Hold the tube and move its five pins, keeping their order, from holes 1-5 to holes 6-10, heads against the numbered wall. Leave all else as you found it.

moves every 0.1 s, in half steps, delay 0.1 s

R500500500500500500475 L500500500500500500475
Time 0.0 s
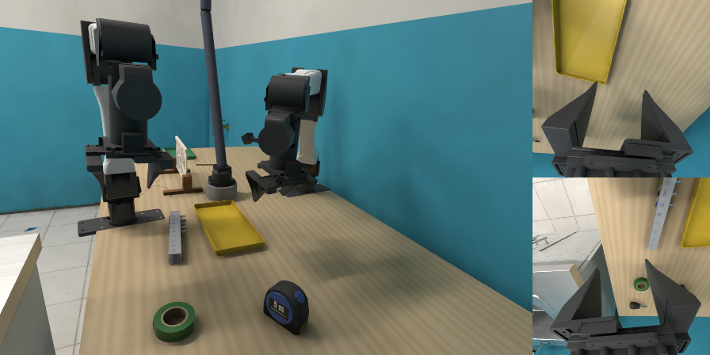C519 R439556381500600501586499551075 L502569412499600498586502551075

R497500497499498499500 L489500499499502501500
R495498494497494497500 L475500499497504503500
R489496488496488496500 L446502494494506505500
R483494481495480491500 L416506490491512508500
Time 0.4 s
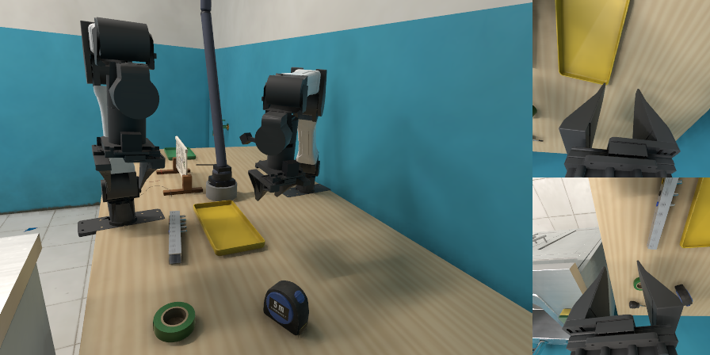C519 R439556380502600500585499553050 L499569412498600497587503550050

R477492475492476488500 L393508489488514511500
R474490475492474488500 L387510488488516514500
R476490476492474488500 L386512490488516514500
R474492475492474488500 L384518491488516514500
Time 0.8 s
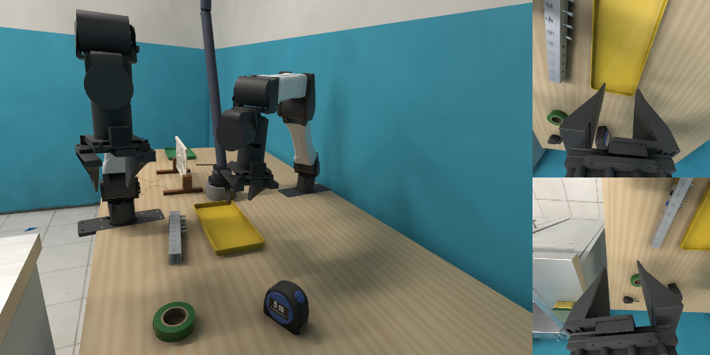C519 R434555376508600496576496565050 L480571409490599490590513541050

R476492473491474487500 L387522488487516512500
R476492473491474487500 L389528490487516512500
R474490475492474488500 L406530491489514512500
R476492476492474488500 L437528495494510508500
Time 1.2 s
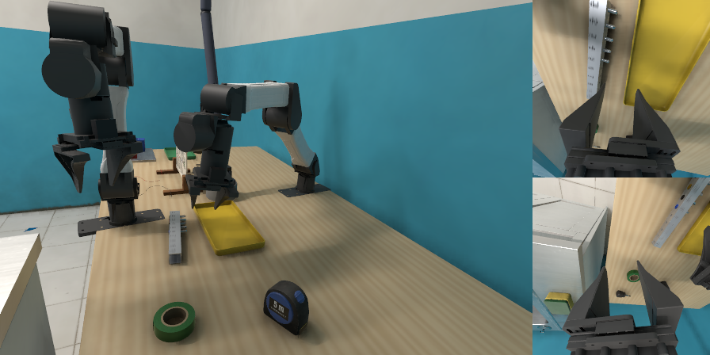C519 R430553371517598493563494577050 L459575407481597483592523530050

R483494481495480491500 L466520498
R488496487496486493500 L486510499499502501500
R493496493499492496500 L494504500
hold
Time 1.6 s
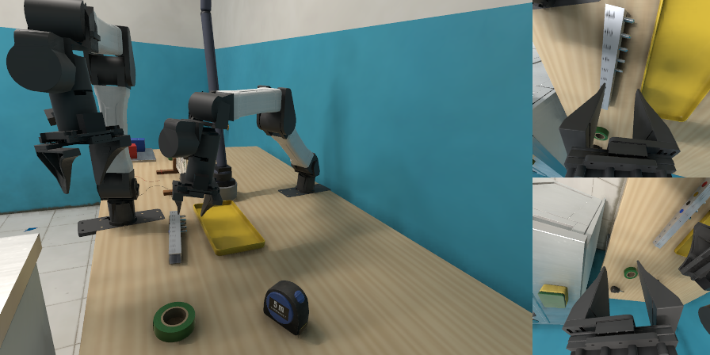C519 R426552368523597492553494584050 L453578406479596481593526526050

hold
hold
hold
L482516492497500503496
L465532485494498505492
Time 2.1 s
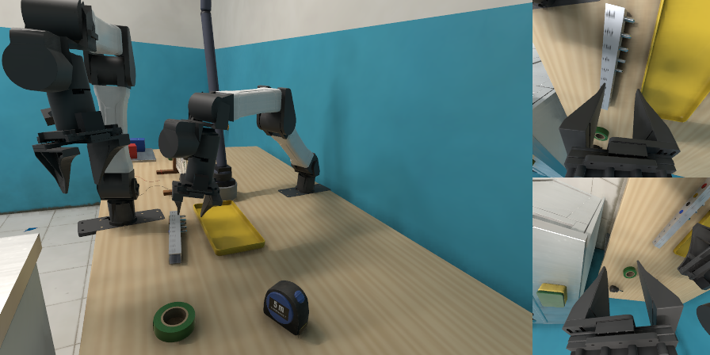C519 R426552367524597492553494585050 L453579406478596481593526526048

L457538482493498507500
L463534485493498504500
L476530492
L489526497499500501494
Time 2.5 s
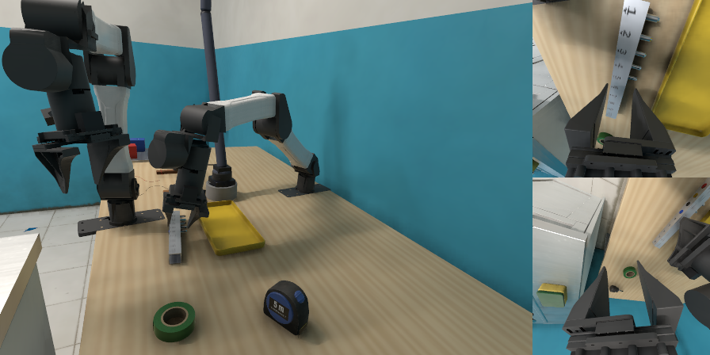C519 R426552367524597492553494585050 L446585403476594477592530526042

L496520498
L497514500
hold
L499502499
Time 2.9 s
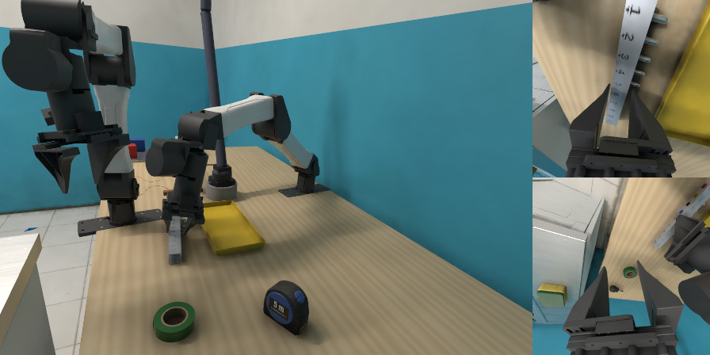C519 R426552367524597492553494585050 L445588403475594476592531526036

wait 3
L499500501500500500497
L497498503
hold
L499500501500500500467
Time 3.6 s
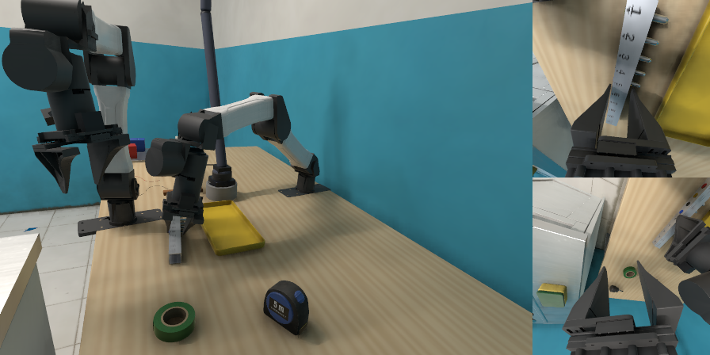C519 R426552367524597492553494585050 L445588403475594476592531526033

hold
hold
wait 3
R511500506497494497467 L504484502
R523500514497488494500 L514466501
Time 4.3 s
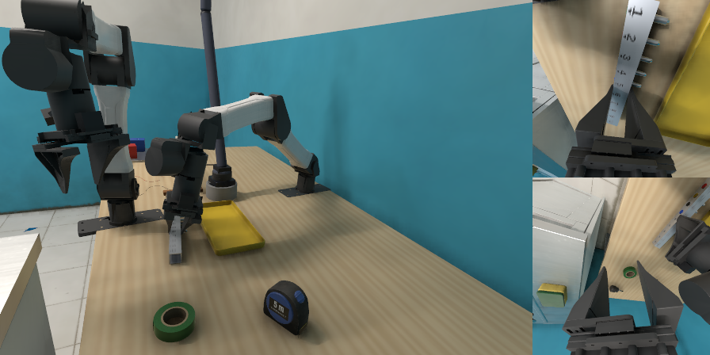C519 R426552367524597492553494585050 L444588403475594476592531526026

R543498523493478490500 L536444498499498501500
R559496530489468485500 L561430496495496507500
R569496538490464482500 L584430494495492512500
R570496542490462482500 L596438499493492517500
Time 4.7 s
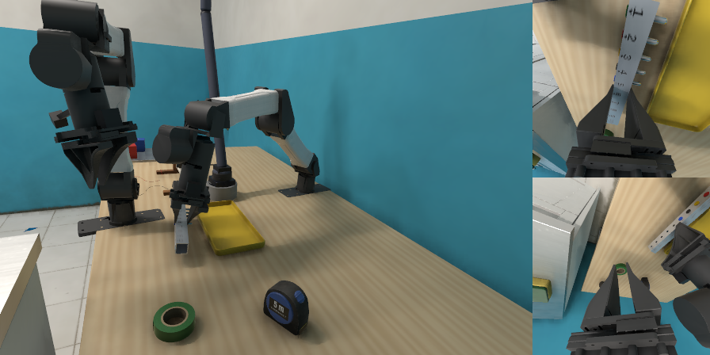C519 R433552371530595492541494591017 L451580403475593475591532527024

R571498543490462482500 L603450501493492519500
R570498542487460482500 L605456503493492519500
R569498540487462482500 L606464501493490519500
R572496541488462481500 L609466499493490519500
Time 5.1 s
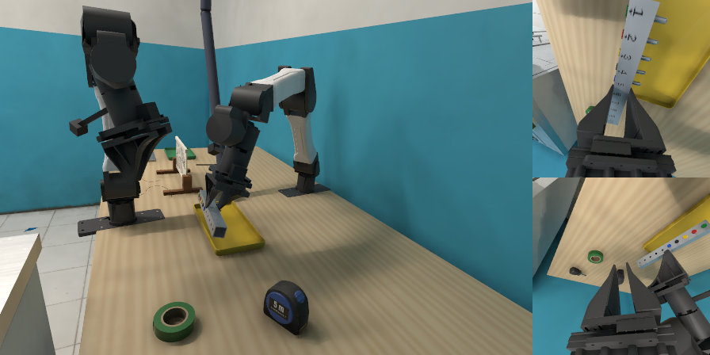C519 R446551379543590495517497599017 L470570403467589469586542530024

R572494541490462482500 L609470496493490519500
R572494541490462482500 L609472496493492519500
R569494540490462482500 L608474494492492518500
R571496543488462481500 L611474494490490519500
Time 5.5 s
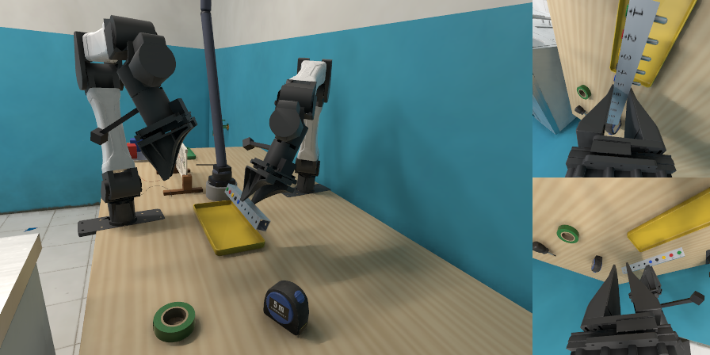C519 R459550387553585500493504600017 L491565402460584463578552534024

R570498545488462481500 L608476494492490521500
R571498546488462481500 L608476494492490521500
R571498543488462484500 L604478495493492519500
R571498543488462484500 L596480497493492517500
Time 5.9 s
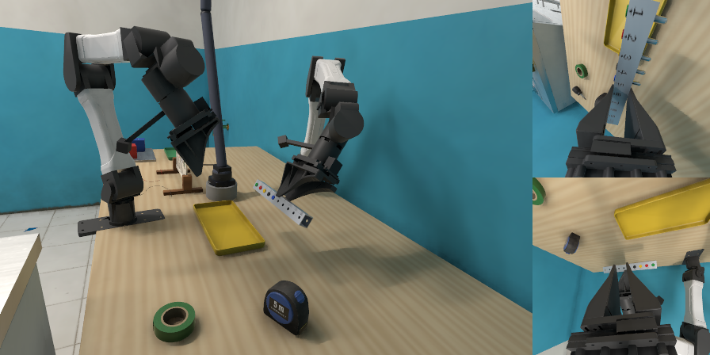C519 R472550395562578509470514594017 L512561401454577456570562536024

R571500543490460482500 L571484498494494514500
R570500545488460481500 L545488500495496510500
R567498545488460481500 L520492501
R567498545488462481500 L506494500500500506500
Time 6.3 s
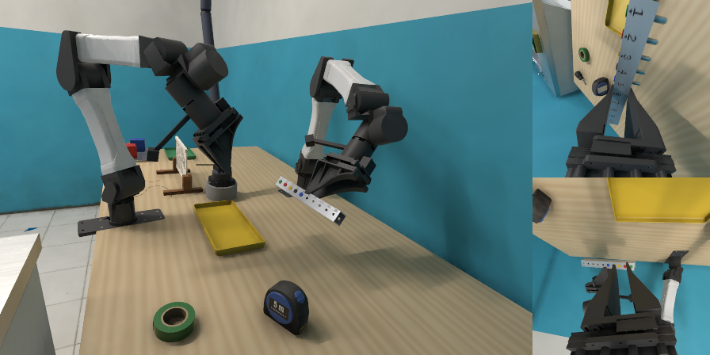C519 R485549403567572519450525583017 L527559401450572451563568536024

R567502545490462482500
R567506545490462482500
R564510542488462484500
R559512536488466484500
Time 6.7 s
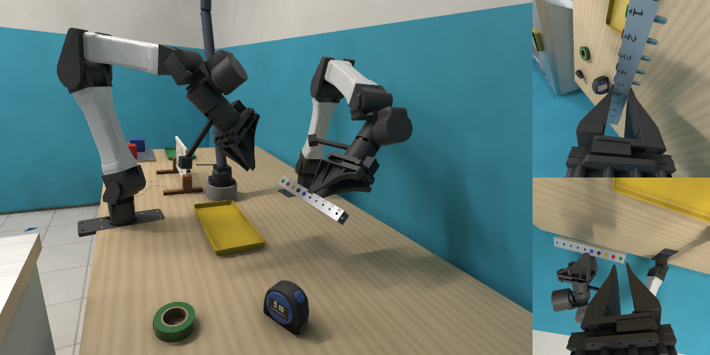C519 R498550411569565531435537566017 L528559401450571451563569536024

R545512526492474488500
R529510517496484493500
R514506509499492496500
hold
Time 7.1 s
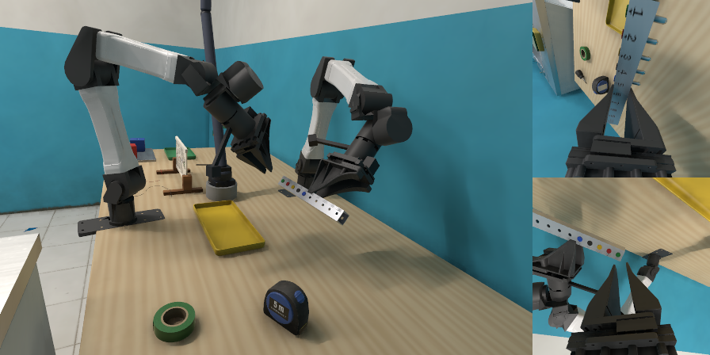C519 R507552416568562540428545552017 L528559401450571451563569536024

hold
hold
hold
R531522507509490495500
R556542514515482489500
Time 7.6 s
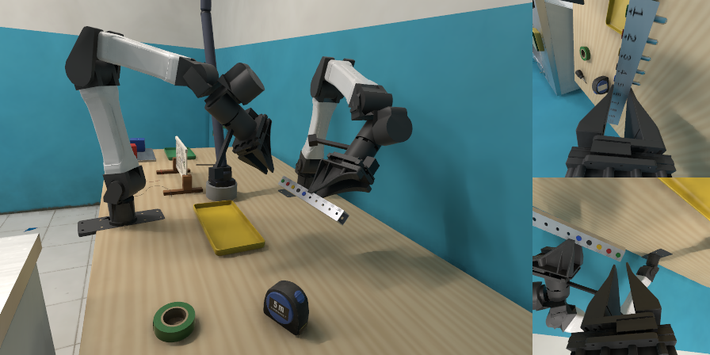C519 R507552417568561541428546551017 L528559401450571451563569536024

R547538514513482491500
R522516507
hold
hold
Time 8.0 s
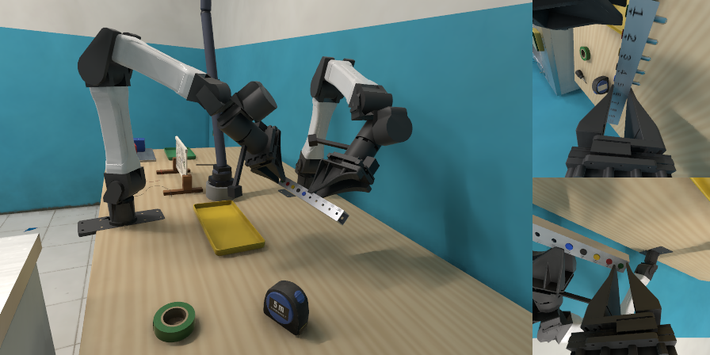C519 R514558419566555551425546548017 L528559401450571451563569536024

hold
R504500502501500499500
R507500502
R510502502
R510504502
hold
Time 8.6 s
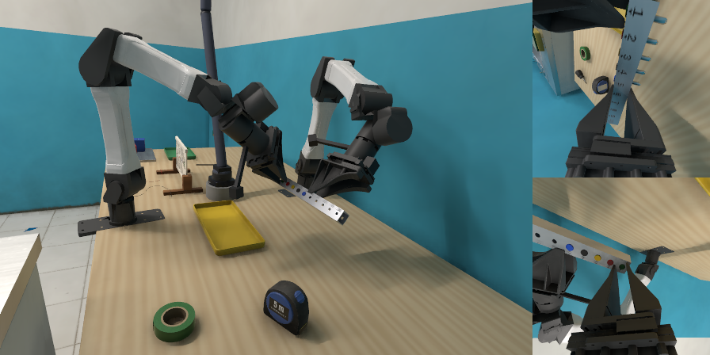C519 R515558419566555551425546548017 L528559401450571451563569536024

hold
hold
R504500502500500497491
hold
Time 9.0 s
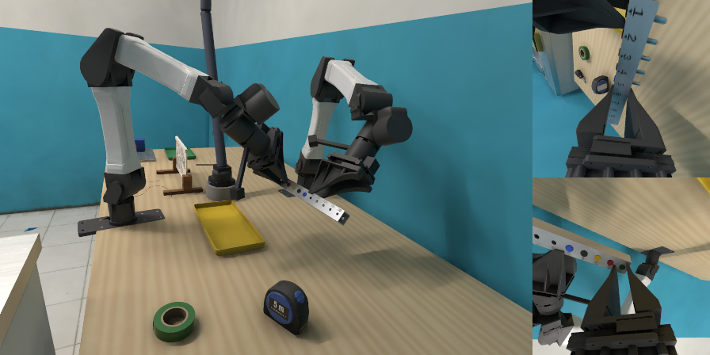C519 R516559419566555551425545548017 L528559401451572451564568536024

hold
L491492502
R503498497499500499497
hold
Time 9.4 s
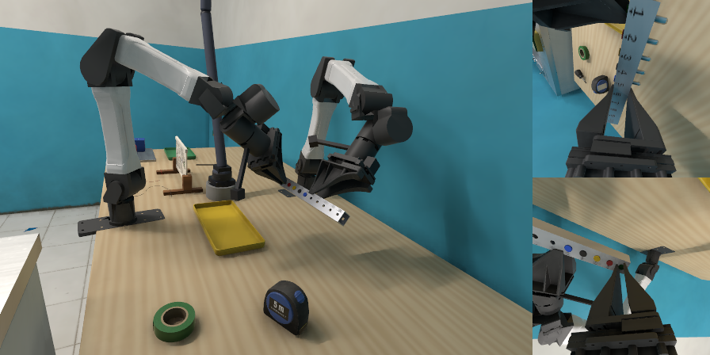C519 R516559419566554552425546548009 L528559400451572451564568536024

R503498500
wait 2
R499494496 L494496503501500504500
R493490493 L497498506501502501500
R485482492
R478478488
R473474482 L496496501
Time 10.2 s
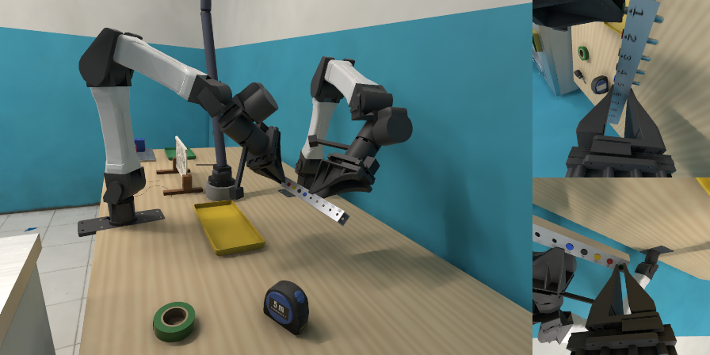C519 R515557419567554552425546548009 L528559401451572451564568536024

R471472480 L494496500500500503500
R470472481 L494494500500500506500
R468472480 L494492500
R474474477
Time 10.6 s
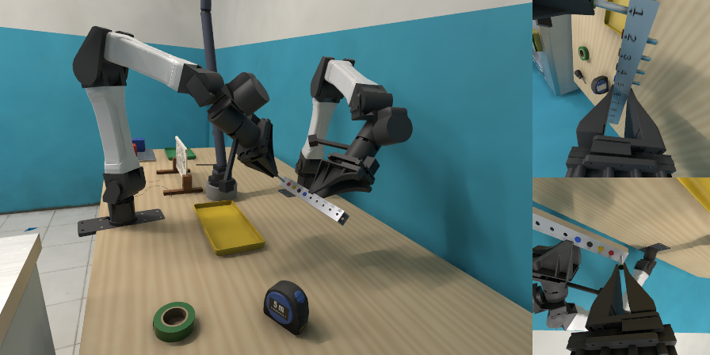C519 R509553415567554551426546548009 L528559401450572451563568536024

R486478472500500500500 L494494500
R505484455
R524490438
R541494426
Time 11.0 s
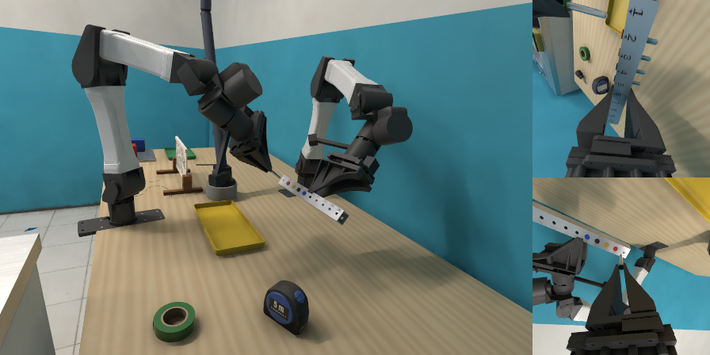C519 R507549409567554551426546548009 L528559401450572451563569536024

R548496422
R547502433
R539508451
R528508472
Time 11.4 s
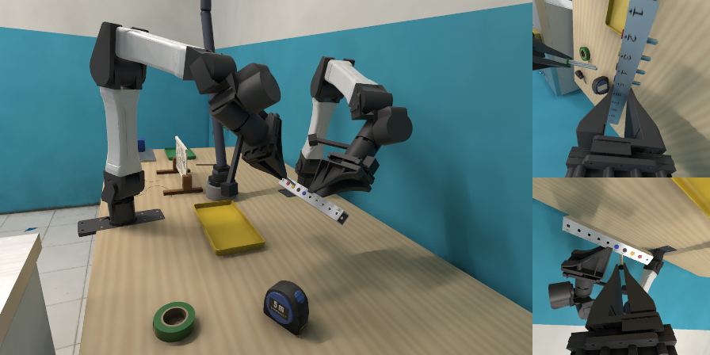C519 R515548396567554551426546548009 L528559401450572451563569536024

R521508487
R514508498
R511506501
R508502503
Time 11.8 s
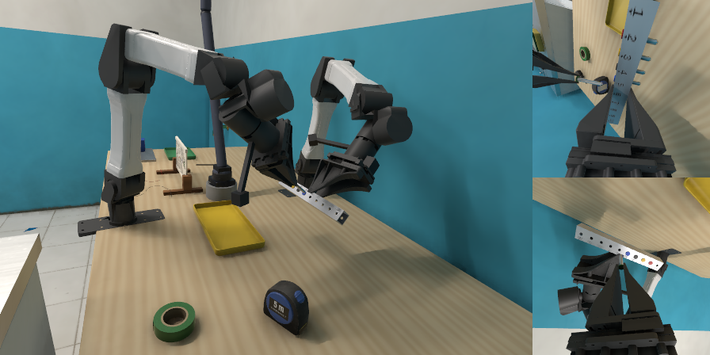C519 R519550392567554551425546548009 L528559401450572451563569536024

hold
hold
hold
hold
R506508497496510498500
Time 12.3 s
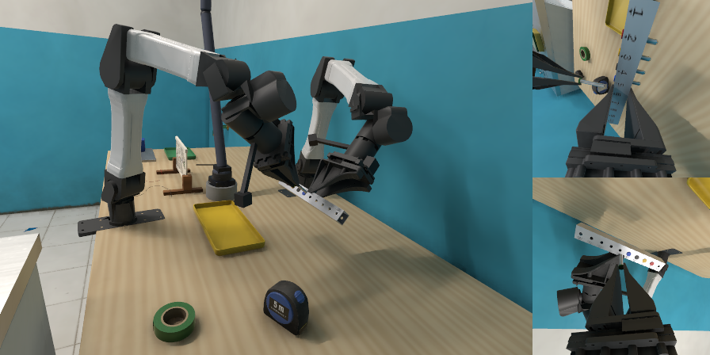C519 R520550393567554551426546548009 L528559401450572451563569536024

R511512498490520495500
R511510501492518494500
R510506502
hold
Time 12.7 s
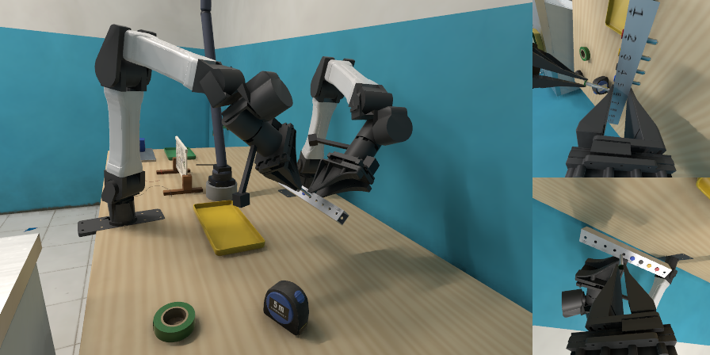C519 R522552393572554543431550553009 L528559401450572451563569536024

hold
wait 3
R496498498504488504500
R493498498508480509500
R496498501510480508500
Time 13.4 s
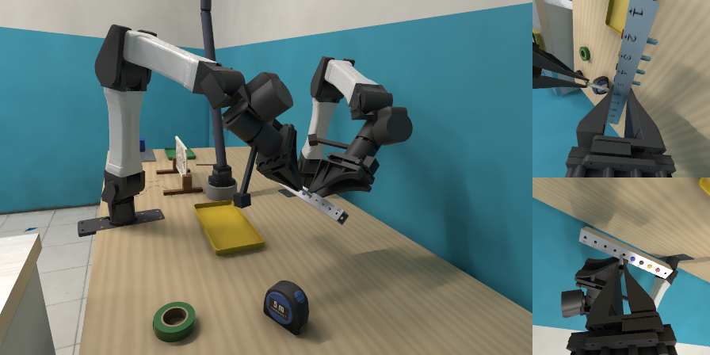C519 R522552393571554544430549552009 L528559401450572451563569536024

R500502503
hold
hold
R503500500
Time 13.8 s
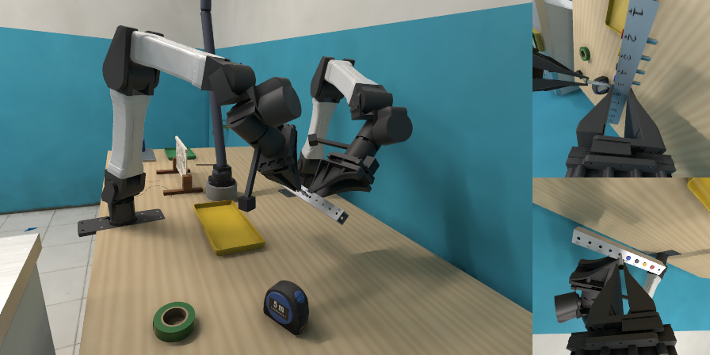C519 R521552393565555552424545548009 L528559401450572451563569536024

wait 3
R501496499
R500494497
R501496499
R504502502
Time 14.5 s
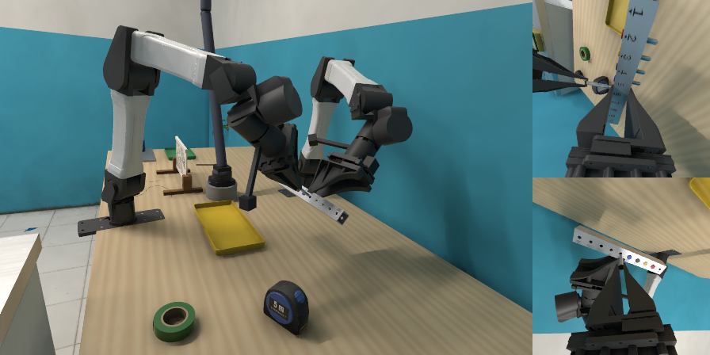C519 R521552393565555552424545548009 L528559401450572451563569536024

hold
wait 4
R504502502
R506504503
R508506503
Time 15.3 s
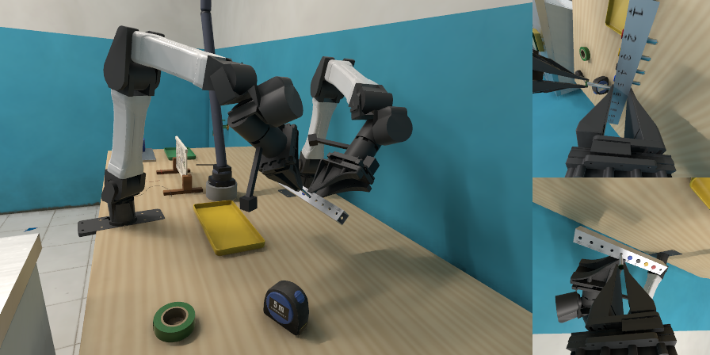C519 R522552393565555552424545547009 L528559401450572451563569536024

R510508505
R508506503
hold
hold
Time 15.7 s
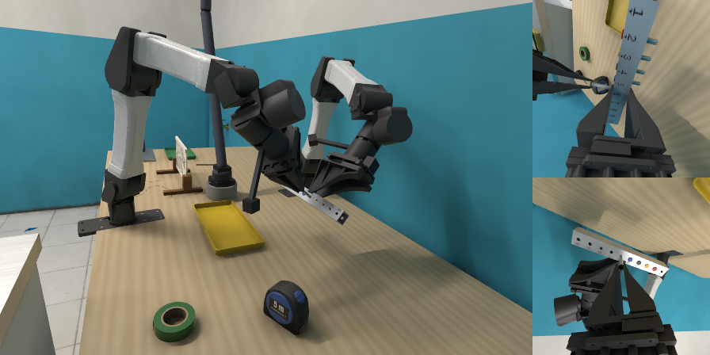C519 R523553394565555553424544548009 L528559401450572451563569536024

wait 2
R508506503500502497500
R514514506499504496500
R519518510
R523520511 L494494500498500504500
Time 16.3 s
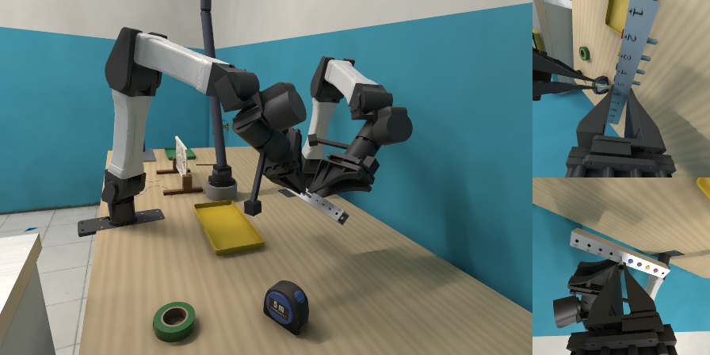C519 R524554395566554552425545549009 L528559401450572451563569536024

R522518510 L490490498497502508500
R522518510 L488484495494504511500
R519514507 L479474492491506517500
R515512505 L474466489488508522500
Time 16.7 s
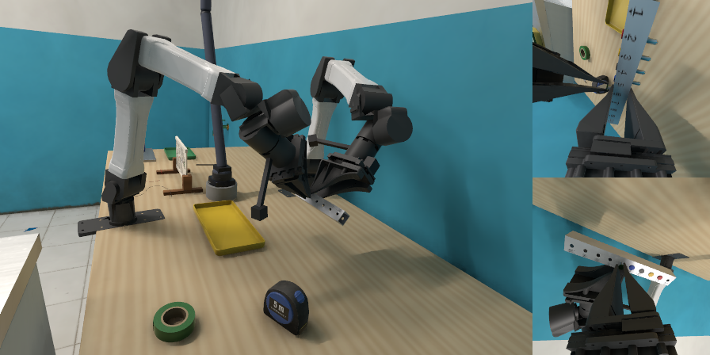C519 R528558397567554551426545549009 L528559400450571450563569536024

R511508503 L468458488485510525500
L465454488485510525500
R507504505 L465456491487510525500
hold
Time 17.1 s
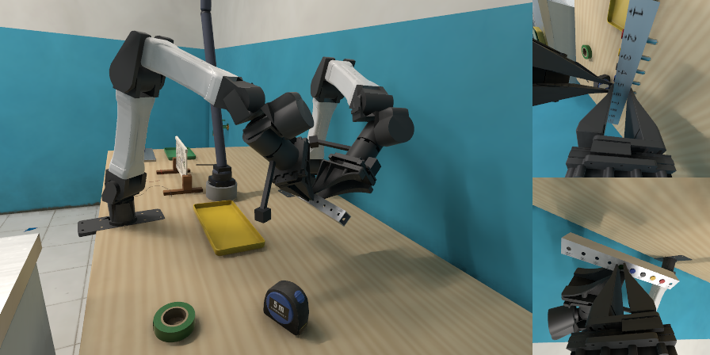C519 R529559397567554551426546549009 L528558399449569449562571534024

hold
R507504505501498499508
hold
R503504506 L468456491
R494498503 L472466496492508518500
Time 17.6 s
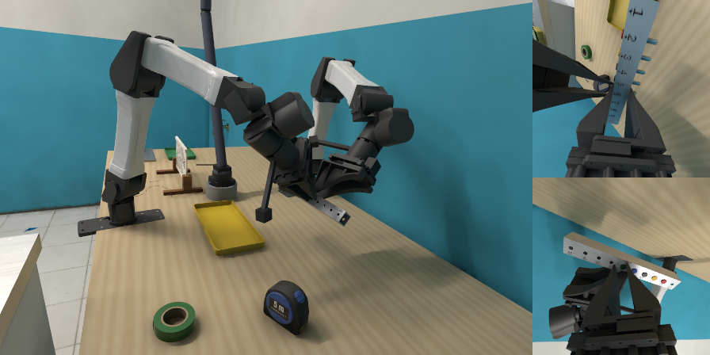C519 R530559397567554551426546549017 L528558400449569449562571534024

R484492503504500502500 L479476500495506512500
R467484514510506508500 L488488505500502506500
R453478529516512512500 L497498508504500502500
R449480546520516517500 L500502506506500500500
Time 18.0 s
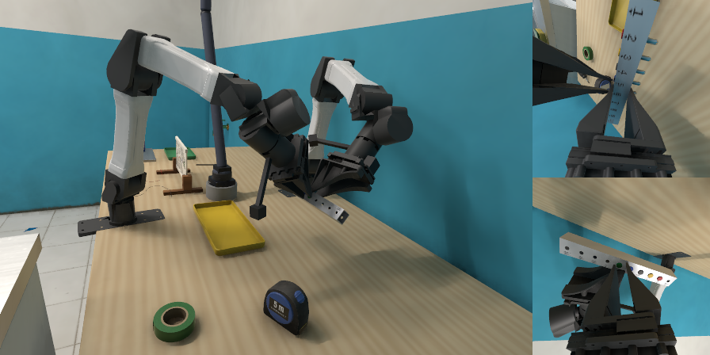C519 R526557398567554551426542552017 L527558400449570450562570534024

R453488558523518517500 L497498503
R463498566525518518500 L496496501500500503500
R476506562520518517500
R492510548514512512500
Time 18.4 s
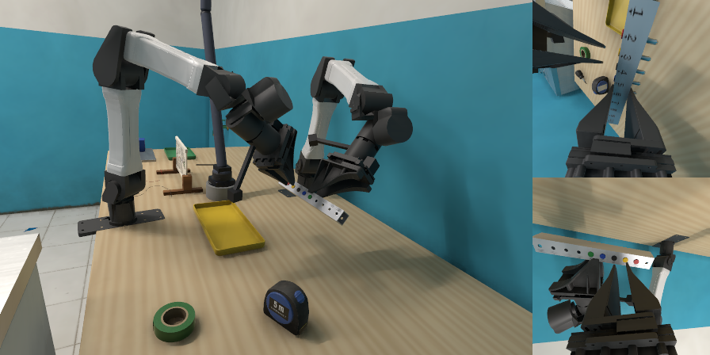C519 R518555409567554552429525565017 L528559401450571451562569536024

R501512531508508506500 L496494498
hold
R503504506
hold
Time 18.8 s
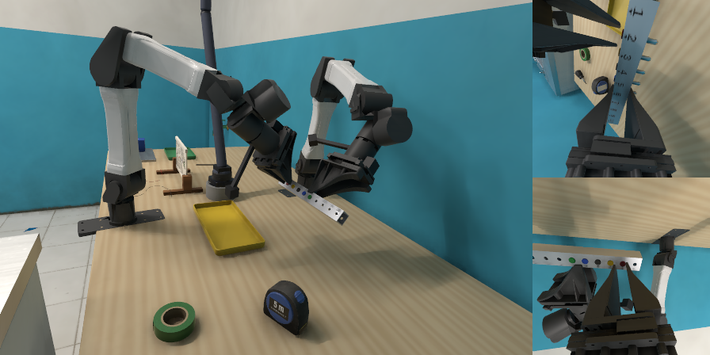C519 R518557414567554551431519570017 L528559401450571451562569537024

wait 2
R501502501499502501500
R501502504498502504500
R501506504498502504500
R504508504
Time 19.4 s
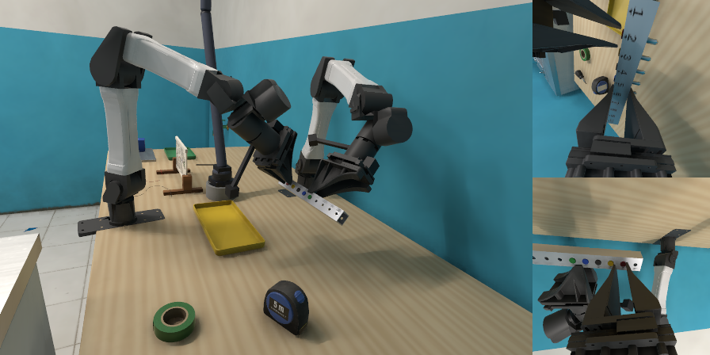C519 R518557415567555551431519570017 L528559401450571451562569536024

R504508504
hold
hold
R500502500500500500491
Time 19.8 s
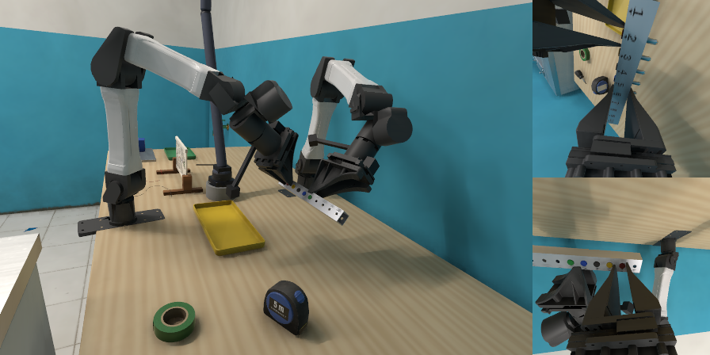C519 R518558416566556550431519570017 L528559401450571451563569536024

hold
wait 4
R497496497 L499496501500500500500
R492492494 L500500503
R483484491 L501500501501500499500
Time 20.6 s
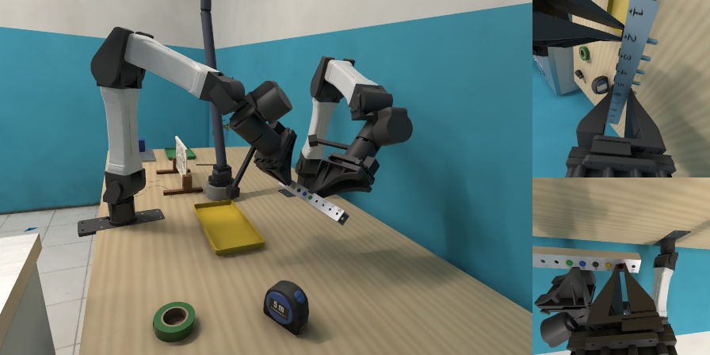C519 R518558415566556550431518570009 L528559401450572451563569536024

R475478487 L499500501
R471474483 L500498500500500500500
R468474483 L497498500499500501500
R467474481 L494496500498502504500
